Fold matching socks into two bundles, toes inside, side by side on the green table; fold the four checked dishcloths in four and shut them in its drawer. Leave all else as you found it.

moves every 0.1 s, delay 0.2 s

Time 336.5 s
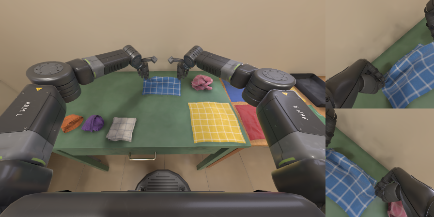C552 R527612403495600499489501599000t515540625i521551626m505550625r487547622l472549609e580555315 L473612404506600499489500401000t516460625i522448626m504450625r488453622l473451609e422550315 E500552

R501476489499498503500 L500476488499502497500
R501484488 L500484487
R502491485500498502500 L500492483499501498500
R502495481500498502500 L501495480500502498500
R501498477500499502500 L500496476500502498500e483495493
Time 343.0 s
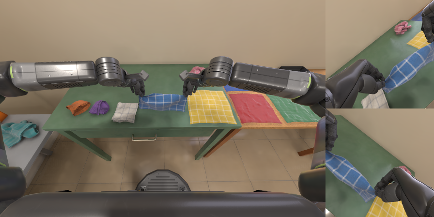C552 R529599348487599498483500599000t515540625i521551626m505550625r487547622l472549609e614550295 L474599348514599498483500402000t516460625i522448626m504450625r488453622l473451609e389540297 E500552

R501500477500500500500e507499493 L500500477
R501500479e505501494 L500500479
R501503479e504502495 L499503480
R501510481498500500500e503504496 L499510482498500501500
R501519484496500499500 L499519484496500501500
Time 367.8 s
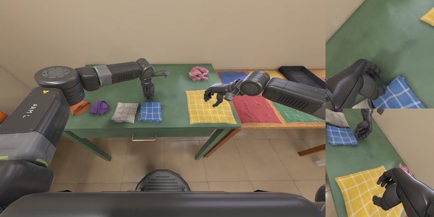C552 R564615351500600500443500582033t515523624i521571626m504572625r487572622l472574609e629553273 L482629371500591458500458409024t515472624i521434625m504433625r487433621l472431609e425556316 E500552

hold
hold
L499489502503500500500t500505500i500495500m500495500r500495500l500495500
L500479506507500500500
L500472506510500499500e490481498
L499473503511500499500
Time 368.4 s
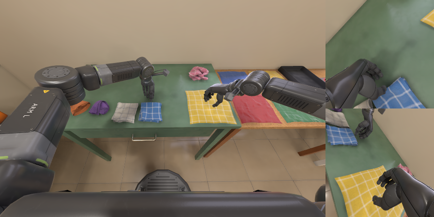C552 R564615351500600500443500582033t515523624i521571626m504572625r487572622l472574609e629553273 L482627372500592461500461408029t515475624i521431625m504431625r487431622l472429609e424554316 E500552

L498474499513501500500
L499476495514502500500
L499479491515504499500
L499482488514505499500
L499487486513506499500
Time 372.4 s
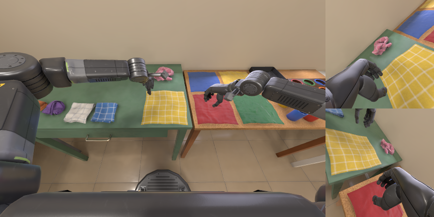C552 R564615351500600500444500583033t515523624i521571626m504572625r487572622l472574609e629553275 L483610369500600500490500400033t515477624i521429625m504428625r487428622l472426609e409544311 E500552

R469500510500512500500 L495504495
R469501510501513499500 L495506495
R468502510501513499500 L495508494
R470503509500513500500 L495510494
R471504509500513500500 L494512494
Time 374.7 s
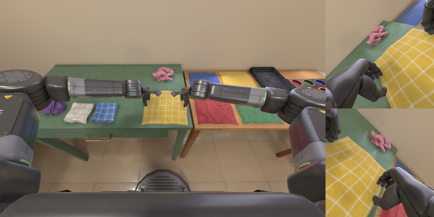C552 R532628362500600500490500599033t515523624i521571626m504572625r487572622l472574609e604564302 L476628363500600500489500401033t515477624i521429625m504428625r487428622l472426609e404554308 E500552

hold
R500503499 L500503498
R501510497 L502510497
R501516497 L502515497
R501517498 L501515498
R500513499 L500512499
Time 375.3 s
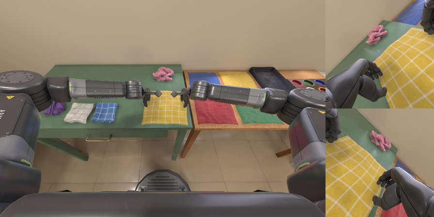C552 R532632361500600500490500599033t515523624i521571626m504572625r487572622l472574609e604566302 L477632363500600500489500401033t515477624i521429625m504428625r487428622l472426609e405556309 E500552

R499507499 L500507499
R499504498i500501500 L499504499
Rm500500501 Lm500500501
R500503498i500501500 L499503499
Rt500499501 Lt500501501
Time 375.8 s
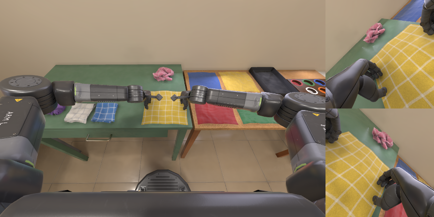C552 R532635362500600500490500599033t515523624i521571625m504571625r487572622l472574609e603568302 L477635363500600500489500401033t515477624i521429625m504429625r487428622l472426609e405559310 E500552

hold
Li500499501m500499501
L499503498i500499500
Rt501498500
hold
Rt501502500i500498500m500497500r500497500l500497500 Lt500496500i500503500m500503500r500503500l500503500
R500503498t500504500i500496500m500495500r500495500l500494500 Lt500494500i500504500m500505500r500505500l500505500
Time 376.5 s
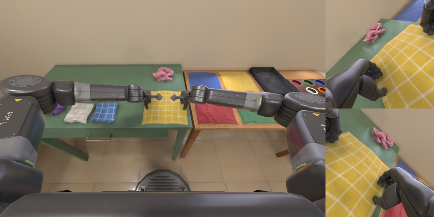C552 R532634362500600500490500599033t515523624i521571625m504571625r487572622l472574609e603568302 L477634363500600500489500401034t515477625i521428625m504429625r487428622l472426609e405558309 E500552

R500502498i500496500r500495500 L500502498i500504500m500505500r500505500l500505500
Rt501505500i500496500m500495500r500495500l500495500 Lt500493499i500505500m500505500r500505500l500505500
Rt501505500i500496500m500496500r500495500l500495500 Lt500494499m500505500r500505500l500505500
Ri500496500m500496500r500495500l500495500 L499502500t500494500i500505500m500505500r500505500l500505500
Rt500505500i500496500m500496500r500495500l501495500 Li500505500m500505500r500505500l500505500
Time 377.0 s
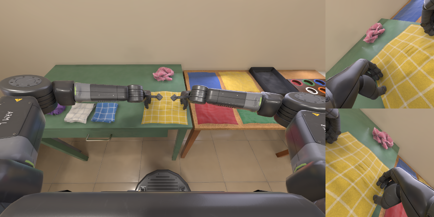C552 R532634362500600500490500599023t515526624i521566625m504564625r487564622l472566609e603568302 L477634363500600500489500401021t515471624i521435625m504436625r487436622l472434609e406558309 E500552

Rt500505500i500496500m500496500r500495500l501495500 Lt500496500i500505500m500505500r500505500l500505500
R500502499t500506500i500495500m500496500r500495500l500495500 Lt501494500i500505500m500505500r500505500l500505500
Rt500506500i500495500m500496500r500494500l500496500 Lt501494500i500505500m500505500r500505500l500505500
Rt501507499i500495500m500496500r500494500l500495500 Lt500494500i500505500m500505500r500505500l500505500
Rt501507499i500495500m500496500r500494500l500495500 Lt500493499i500505500m500505500r500505500l501505500
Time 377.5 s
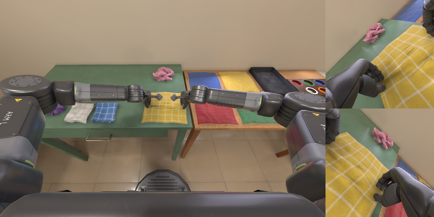C552 R532634362500600500490500599012t514531625i521559625m504558625r487556622l472558609e603568302 L477634363500600500489500401008t515466625i521442626m504444625r487444622l472442609e406558309 E500552

Rt501507499i500495500m500496500r500494500l500495500 Lt500492499i500506500m500505500r500505500l501505500
Rt500505500i500494500m500495500r500494500l500495500 Li500506500m500505500r500506500l500505500
Rt500505500i500494499m500495500l500495500 Lt500497499i500507498m500506499l500504500
Rt500506500i500493499m500495500 Lt501489497m500503499l500503500
Rt500505499i500493498m500494499 Lt502477492i499511496m501505497
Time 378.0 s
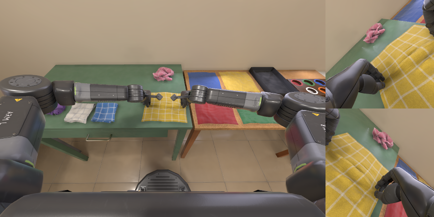C552 R531634362500600500490500599001t515537625i521553626m504552626r487547622l472550609e603568302 L477634363500600500489500401000t515463626i521449626m504450626r487452622l472450609e405558309 E500552

Rt501510497m500497499 L499502498t503466485i498515493m501507495
Rt502522491i498487495m501494496 Lt504464483i498517492m501508495
R501502498t503533485i497482492m501491495
R501502498t504534484i498481492 Lt503467484m500506497
hold
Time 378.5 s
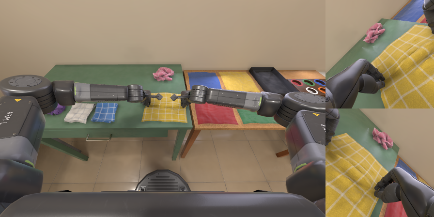C552 R532634362500600500490500599000t515538625i522551626m504551626r487547622l472549609e603568302 L477634363500600500489500401000t515460625i520447626m505456622r487453622l472451609e406558309 E500552

Rt503534484 L499502498
hold
R501503498 L499502499
Rm502490495 L500503499
hold
R500502499
hold
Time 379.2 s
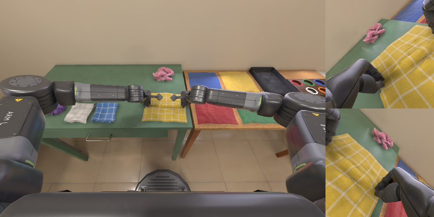C552 R531634362500600500490500599000t515538625i520551626m504551626r487547622l472549609e603568302 L477634363500600500489500401000t514459625i520447626m504457622r487453622l472451609e406559309 E500552

R500503499 L500502499
hold
hold
R500502498
hold
hold
R501502499
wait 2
R501495499 L499496498
R501488498500501500500 L499488498500500499500
R501481498500501501500 L499481499
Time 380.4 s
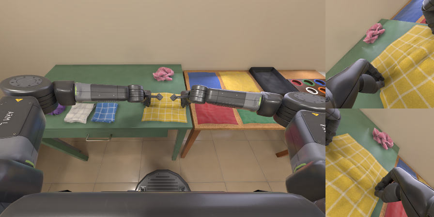C552 R531634362500600500490500599000t515538625i520551626m504551626r487547622l472549609e603568302 L478634363500600500489500401000t514459625i520447626m504457622r487453622l472451609e406558309 E500552

R501477498 L499477498500499499500
R501475498500500502500 L500475498500500498500
R501474498 L499474498499500498500
R501473498500500502500 L498472498499500498500e494485497
R500470498500500502500 L498471497500500498500e492483496
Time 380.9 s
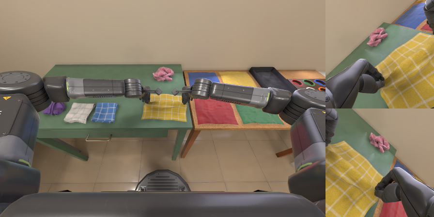C552 R532623361498600500491500600000t515538625i520551626m504551626r487547622l472548609e606563301 L477623362503600500489500401000t515459625i520447626m504457622r487453622l472451609e402553308 E500552

R500467496499499503500e506483498 L498467495500501497500e490482494
R499466494499498503500 L497467493499502497500
R498466493500498504500 L496466491499502497500
R497473491500498503500 L495472489499502497500
R497480490499498503500 L495480488500502497500
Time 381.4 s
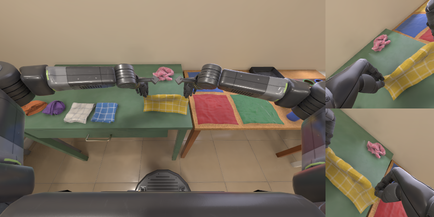C552 R531607359492600499489500599000t515538625i520551626m504551626r487547622l472548609e609556299 L476608360508600498487499401000t515459625i520446626m504457622r487453622l472451609e397545304 E500552

R497488488499498502500 L494488487500501497500
R496493484500499502500 L494494483500501498500
R495496480500499502500 L494496479500501498500
R495497477 L494497476500502499500e488497489
R495497474500499501500 L494497474499502499500
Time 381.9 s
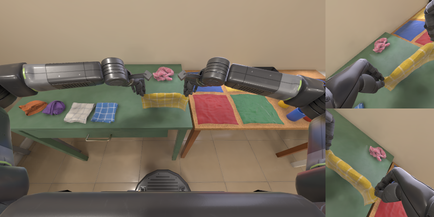C552 R529601351488599498486500599000t515538625i520551626m504551626r487547622l472548609e612554297 L474601351513599498485500401000t515459625i520446626m504457622r487453622l472451609e391544299 E500552

R495498473500498501500 L494497473
R495499473 L493499473
R495499474e503498498 L494499475500501499500
R495499476499499501500e503497498 L495499477
R497499485 L496499485
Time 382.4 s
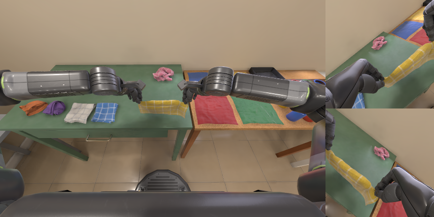C552 R526601338487599498484500599000t515538625i520551626m504551626r487547622l472548609e614554295 L471601339514599497483500402000t515459625i520446626m504457622r487453622l472451609e384544293 E500552

R499498494500500500500
R500499499 L500499499
hold
hold
hold
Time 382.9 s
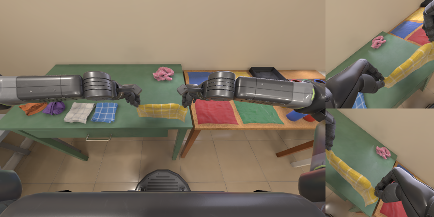C552 R526600336487599498484500599000t515538625i520551626m504551626r487547622l472548609e614554295 L470601336514599497483500402000t515459625i520446626m504457622r487453622l472451609e383544291 E500552

hold
hold
hold
R500500498 L500500498
R500504493499499500500 L499504494499500500500
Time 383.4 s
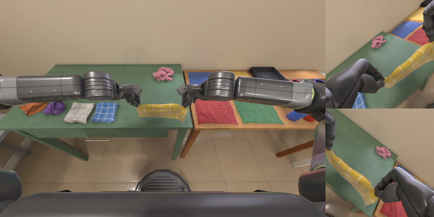C552 R526601336486599498484500599000t515538625i520551626m504551626r487547622l472548609e614554295 L470601336514599497482500402000t515459625i520446626m504457622r487453622l472451609e383544291 E500552

R499509488498499500500 L499509489
R499513487497500500500 L499513488498501501500
R500514490497500499500 L499514490497501501500e499502500
R500515497496500499500 L499514497496501501500
R500515505495500499500 L500514505495500501500
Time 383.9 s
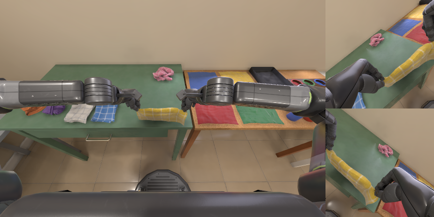C552 R525605332487599494483504599000t515538625i520551626m504551626r487547622l472548609e614556295 L470606332513599494482497402000t515459625i520446626m504457622r487453622l472451609e382545291 E500552

R500514514494500499500 L500514514494500501500
R500514520493500499500 L500514521493500501500
R501515525492500499500 L500515525492500502500
R500515526492500499500e487500511 L500515525491500502500
R501516524491500498500 L500516523491500502500
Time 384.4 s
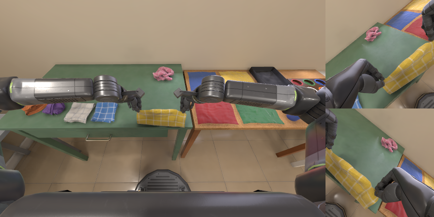C552 R525614340489598481483517597000t515538625i520551626m504551626r487547622l472548609e611559298 L470614340511598481482483403000t515459625i520446627m504457622r487453622l472451609e387547295 E500552

R500516521491500498500 L500517521492500502500
R500518518492500499500 L500518519492500502500
R500517518492500499500 L500517518492500501500
R501517517493500499500 L500517517492500501500
R501516516493500498500 L500516516493499501500
